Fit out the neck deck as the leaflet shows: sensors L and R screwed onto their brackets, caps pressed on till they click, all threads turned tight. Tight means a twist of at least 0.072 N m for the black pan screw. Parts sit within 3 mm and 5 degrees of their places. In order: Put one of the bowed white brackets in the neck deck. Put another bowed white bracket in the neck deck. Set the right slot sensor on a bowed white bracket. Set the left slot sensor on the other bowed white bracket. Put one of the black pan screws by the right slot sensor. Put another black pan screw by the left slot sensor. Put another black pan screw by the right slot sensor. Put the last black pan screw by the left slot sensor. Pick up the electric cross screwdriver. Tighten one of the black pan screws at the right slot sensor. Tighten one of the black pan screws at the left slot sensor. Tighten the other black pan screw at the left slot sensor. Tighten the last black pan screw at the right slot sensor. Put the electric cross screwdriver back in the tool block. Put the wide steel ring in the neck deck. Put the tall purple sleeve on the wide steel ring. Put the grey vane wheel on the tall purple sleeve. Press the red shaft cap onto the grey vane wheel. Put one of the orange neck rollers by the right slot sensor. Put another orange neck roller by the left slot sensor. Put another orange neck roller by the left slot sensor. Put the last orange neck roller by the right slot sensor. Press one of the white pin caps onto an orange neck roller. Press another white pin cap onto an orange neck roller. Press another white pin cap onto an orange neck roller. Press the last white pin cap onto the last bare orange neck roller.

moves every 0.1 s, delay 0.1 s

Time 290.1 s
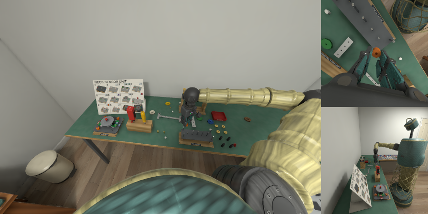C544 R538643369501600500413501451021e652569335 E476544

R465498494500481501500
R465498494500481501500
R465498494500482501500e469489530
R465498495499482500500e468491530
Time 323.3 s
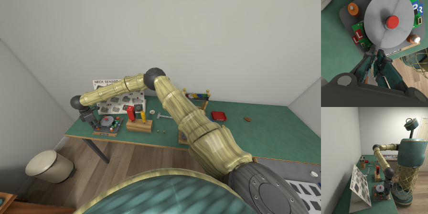C544 R375660372500600500569500427008e490567377 E476544

R500504500
R500500500
hold
hold
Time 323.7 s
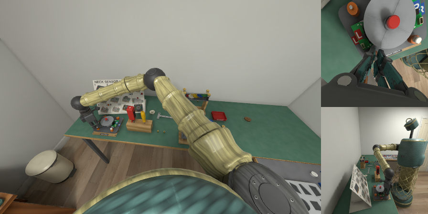C544 R375660372500600500569500427008e490568377 E476544

hold
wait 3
R500501499
R500502499
R500503500
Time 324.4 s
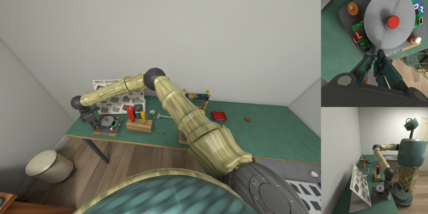C544 R375660372500600500569500427008e490568377 E476544

R500504500
R500504500
R500503500
R500503500
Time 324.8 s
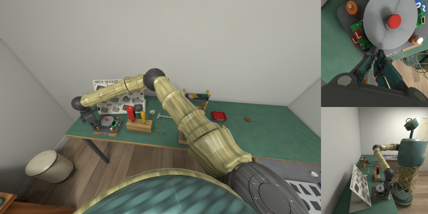C544 R375662372500600500569500427008e490568377 E476544

R500504500
hold
R500503500
hold
R501503499
R500504499
R499503500
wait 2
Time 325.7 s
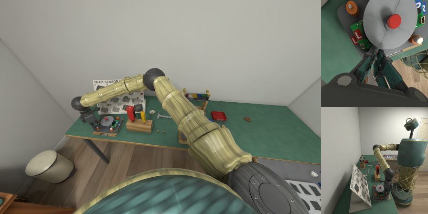C544 R375662372500600500569500427008e489568377 E476544

R499504501
R500504501
R501503501
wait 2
R502504500
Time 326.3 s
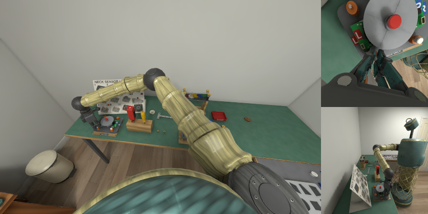C544 R375662372500600500569500427008e490568377 E476544

R502503499
R501503498
R501504498
hold
R500503497
R499503497
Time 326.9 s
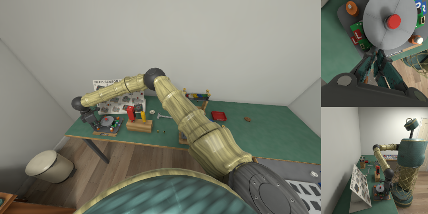C544 R375662372500600501569501427008e490568377 E476544

R499504497
R498504497
R497503498
hold
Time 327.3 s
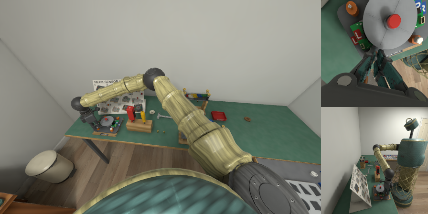C544 R375662372500600501569501427008e489567377 E476544

R497503499
R496503499
R496503500
R497503500
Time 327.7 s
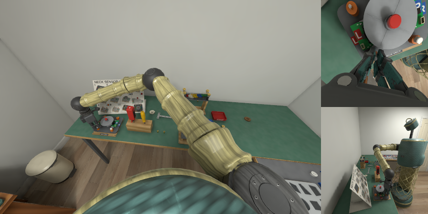C544 R375662372501600501569500427008e488568377 E476544

R499503501
R500503501
R502503500
R503503500
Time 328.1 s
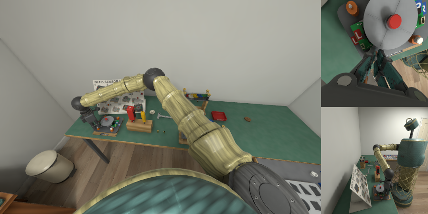C544 R375662372500600500569500427008e489567377 E476544

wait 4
R502504500
R503504501
R504503501
R505503501
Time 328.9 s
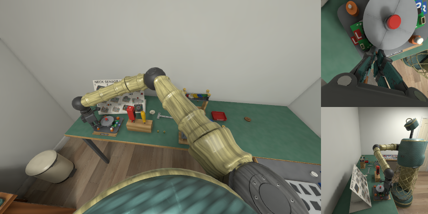C544 R376662372499600500569501427008e490567378 E476544

R500500500500500500500
hold
hold
hold
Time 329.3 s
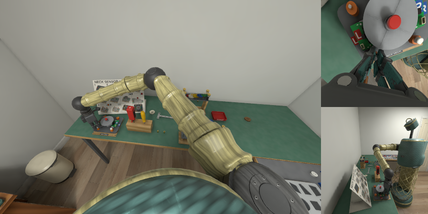C544 R375662372499600500569501428008e490567377 E476544

hold
R501504501
R501507500
R501511500
R501513500
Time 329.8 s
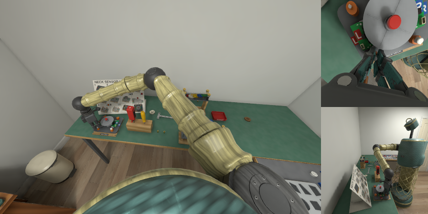C544 R375662372499600500569501427008e490567378 E476544

R501514500
hold
hold
R501507500
R501502500e502503501
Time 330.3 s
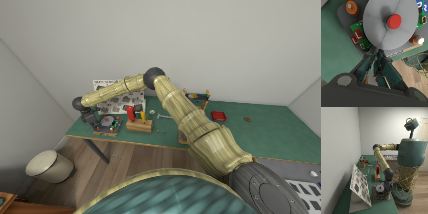C544 R375662372499600501569501427008e490567378 E476544

R501500500
R501499500
hold
hold
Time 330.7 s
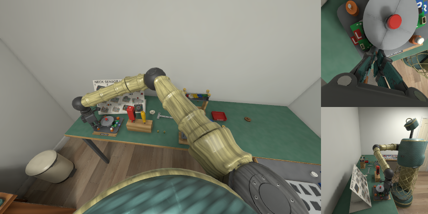C544 R376662372499600500569501427008e491567378 E476544

R500500500
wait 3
R501499500500500500517
R501497500
R501491500500500499500
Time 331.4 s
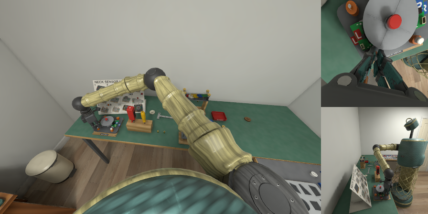C544 R375662372499600500569501427008e490567377 E476544

R500482500
R502469499e505483501
R508460497e514479504
R522462493
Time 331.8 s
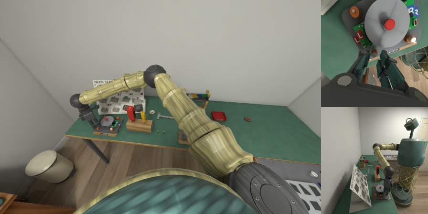C544 R376654372500600500569500427025e492563378 E476544

R537471488
R547484485e541481512
R551494485e546490513
R553499485e545491511
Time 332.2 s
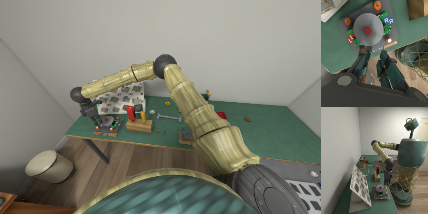C544 R390642367500600501569501427025e505552382 E476544

R554500486e546491509
R554500486e546491507
R555500487e547494506
R555500489e547495504
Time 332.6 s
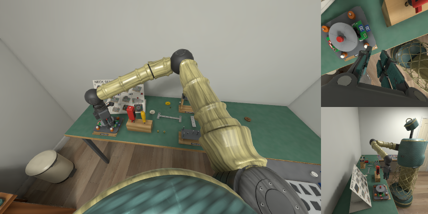C544 R413641362499600501569501427025e525548386 E476544

R555500490e548495502
R555500490499500499500e549495500
R555500491e552498499
R555500492e553500497
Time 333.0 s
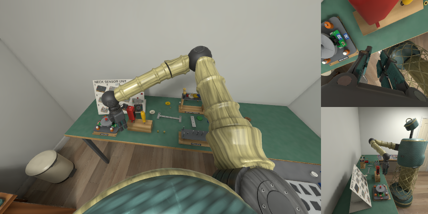C544 R436641357499600501569501428025e546545387 E476544

R555500494e553499494
R555501495e556500492
R555501495e557502489
R555500497e559503486
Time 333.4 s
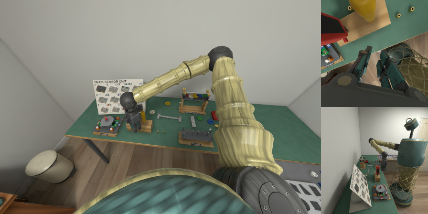C544 R459641355499600501569501427025e570546385 E476544

R556501498e559504482
R556501499499500499500e561505478
R556500500e562508474
R556500501e564511470
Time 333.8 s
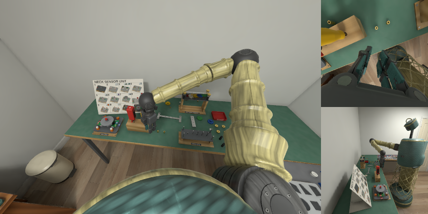C544 R483641354499600500569501427025e596547377 E476544

R556501502e563515466
R555500503e561517462
R555500504e560520457
R555500505e559523452
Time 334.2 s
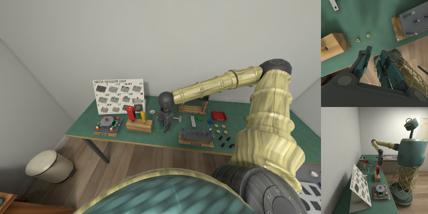C544 R506641355499600500569501427025e623553362 E476544

R555501506
R555501507
R555501509
R555501510
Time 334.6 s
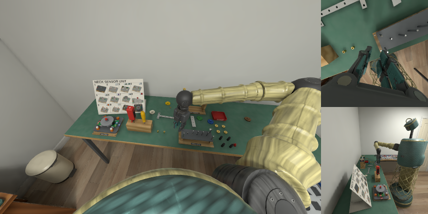C544 R530640358499600500569501427025e647564340 E476544

R555501511
R554500512
R554501513500500499500
R554501514e519525449
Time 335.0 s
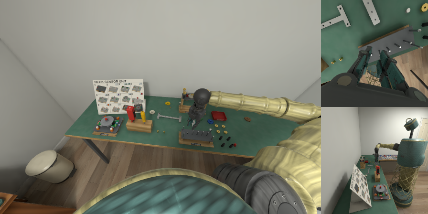C544 R553641363499600500569500427025e663579315 E476544

R553502514e514523454
R552503515e510520460
R549505516
R544509515
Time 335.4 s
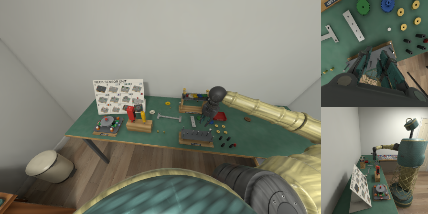C544 R575641369499600500569501427025e670590295 E476544

R537514513
R528524510
R521534507
R513539504
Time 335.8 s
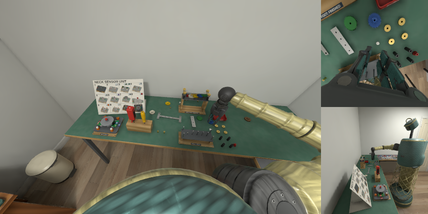C544 R591648375500600500569500427025e672594285 E476544

R506538501
R502529500
R501518499
R500509499
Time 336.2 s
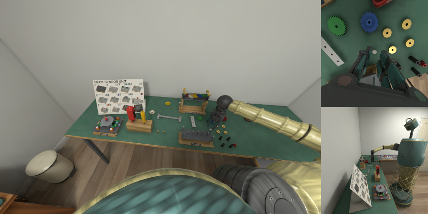C544 R594663376500600500569500427025e672593285 E476544

hold
R499501500
hold
hold
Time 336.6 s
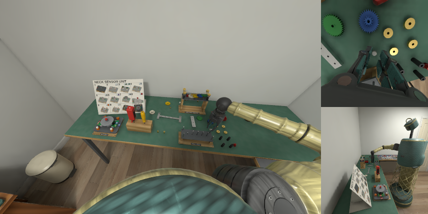C544 R595665376500600500569500427025e672593285 E476544

hold
R500508500e500503500
R501516501
R501516501
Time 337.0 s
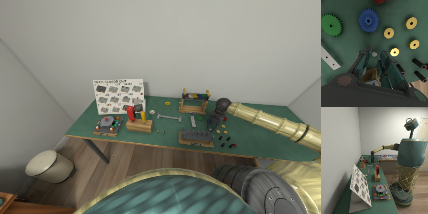C544 R595668376500600500569500427025e672593285 E476544

R500512500
R499506499
hold
hold
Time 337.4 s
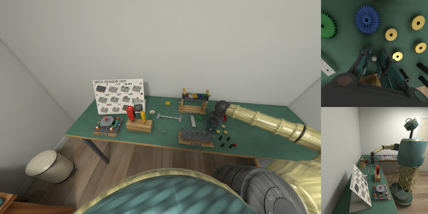C544 R595672377500600500569500427025e671592286 E476544

hold
hold
R499500500500500500475
hold
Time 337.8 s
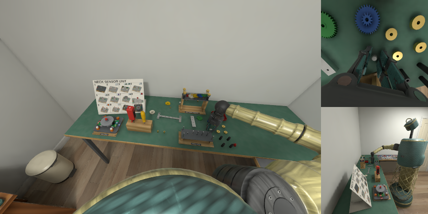C544 R595672377500600500569500427025e672592286 E476544

hold
hold
hold
hold
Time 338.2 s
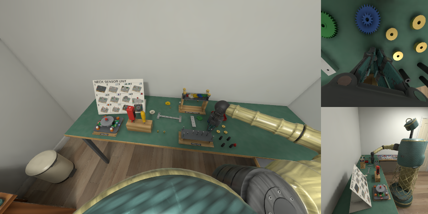C544 R595672377500600500569500427008e672592286 E476544

hold
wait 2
R500485500
R499469500
R493456501500501500500
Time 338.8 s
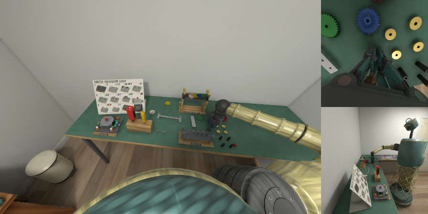C544 R595668376500600500569500427008e672593286 E476544

R485453504499503500500
R469464510499506500500
R454481514499509500500
R446492516500510500500
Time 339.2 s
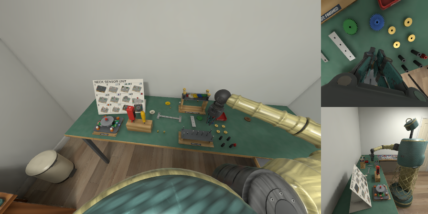C544 R586652379500600500564500423008e671591291 E476544

R445496515500511500500
R446498514500511500500
R445498514501511500500
R444498514501511501500
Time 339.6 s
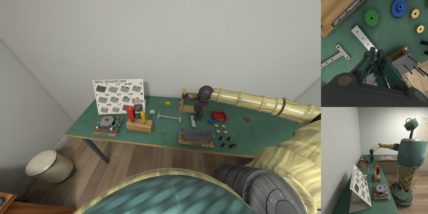C544 R563651385501600499551499414008e663578316 E476544

R444497513500511501500
R445497512500511501500
R445498512501511500500
R444498511501511500500
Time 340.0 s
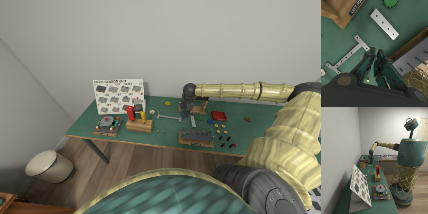C544 R539650391500600500536500407008e648565340 E476544

R444498510500511501500
R444498510500511501500
R444498510501511501500e449484538
R443498509501511500500e450488535
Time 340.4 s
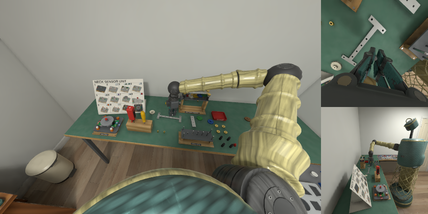C544 R515649395500600500521499402008e627555359 E476544

R444498508500511500500e449492532
R444498507500511501500
R444498508501511501500
R444498507501511501500e446494523
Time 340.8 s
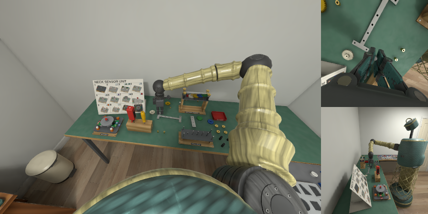C544 R492648398500600499505499400008e605550373 E476544

R443497506501511500500e448495520
R444497505500511500500e448496517
R444498505500511501500e447498515
R444498505501511501500e448498512
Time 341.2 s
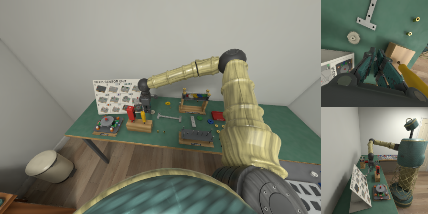C544 R468647400501600499488499401008e581547382 E476544

R444498504501511500500e447499510
R444498503501511500500e447502508
R443498503501511501500e448503506
R444498502501511501500e448502503
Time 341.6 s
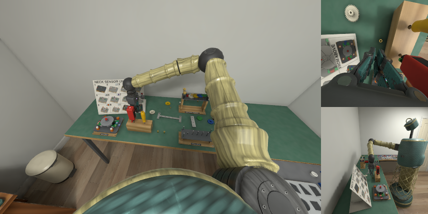C544 R444647402501600500472500404008e558548387 E476544

R445498501501511501500e447503501
R444498501501511500500e447503498
R444498501500511500500e447504496
R444498500500511501500e448505494
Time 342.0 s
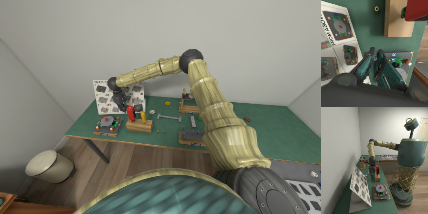C544 R419646402500600500456500410008e535549387 E476544

R445498499501510501500e449506492
R446498499501510500500e449509490
R448498499501510500500e451509488
R455501498501509501500e457508488
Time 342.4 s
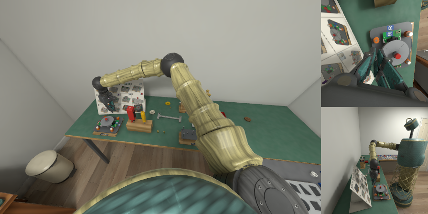C544 R396645402501600499443500418008e512552384 E476544

R463505498501507501500e464510489
R472511499501506501500
R480518500501504501500
R488523500501502500500
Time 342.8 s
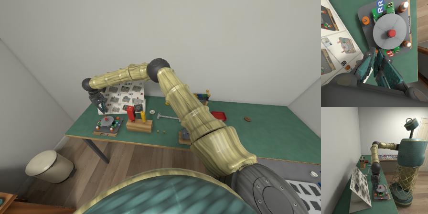C544 R381649401500600500435500424008e495556379 E476544

R495522500500501500500
R499516500e499511500
R501510500e502507501
R501505500e501505501
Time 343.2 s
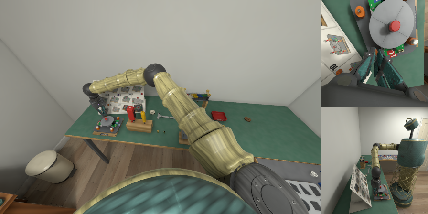C544 R379657401500600500434500425008e491562377 E476544

R500503499
hold
R500500500
hold
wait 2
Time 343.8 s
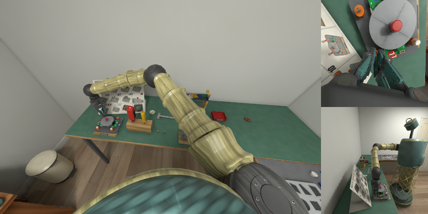C544 R379658401500600500434500425008e491563377 E476544

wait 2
R500501500
R500503500
R500504499
R500504499
R500503500
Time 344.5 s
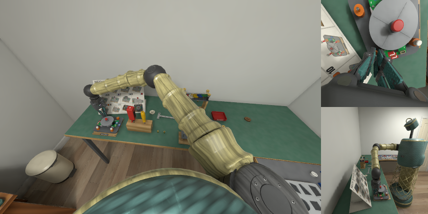C544 R379659401500600500434500425008e491564377 E476544

R500503500
R500503500
R500503500
R500502500
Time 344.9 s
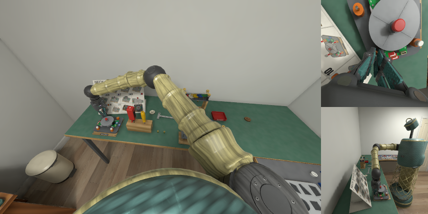C544 R379661401500600500434500425008e490565377 E476544

R500501500
hold
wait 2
R500503500
R500507500
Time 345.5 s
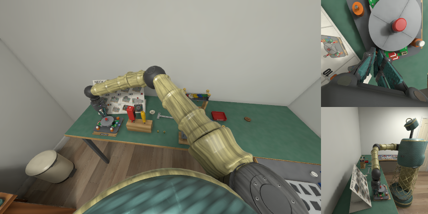C544 R379661401500600500434500425008e490565377 E476544

R500509500
R500511500
R500512500
hold
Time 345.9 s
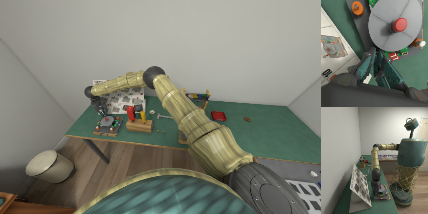C544 R378662401500600500434500425008e489565378 E476544

hold
R500514500
R500516500
R500517500
R500518500
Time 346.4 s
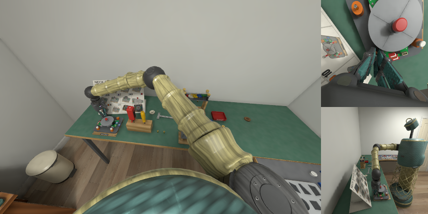C544 R378662401499600500434500425008e489566378 E476544

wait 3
R500510500e501507501
R500503500
R500500500
R500498500
